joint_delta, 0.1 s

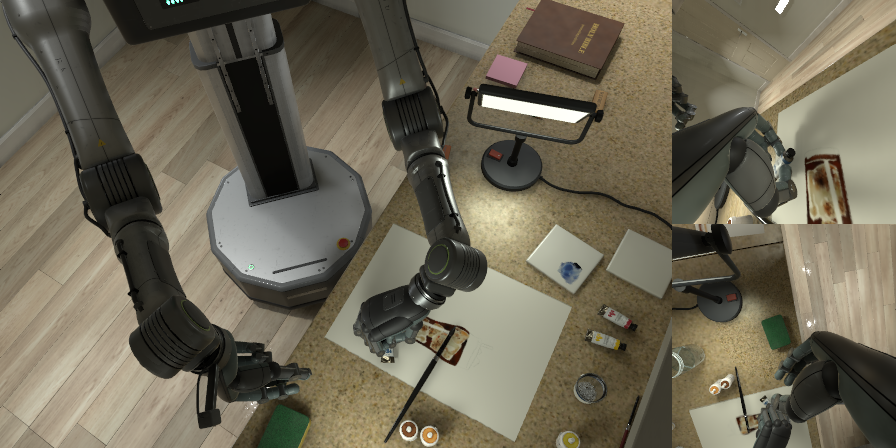R joints 60 1 57 26 -106 116, 795 -4 1094, 5 81 -58, -1 -59 -81, 21, tips 18 36 148, 28 75 149, 7 75 149, -12 48 79, -26 47 71. L joints 37 11 66 51 -86 -102, 729 159 910, 37 -8 -93, 23 97 1, 6, tips 21 -38 128, 22 -70 130, 8 -53 79, -12 -50 69, -26 -49 63. Torso joints 887. Camera 1012 84 1936, -48 4 -88, 23 97 -9

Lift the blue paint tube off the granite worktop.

R500500500499500500501t500500500i500499500m501500500r500500500l500500500 L453480590439545625494t501495498i501505498m500500499r500500499l500500500
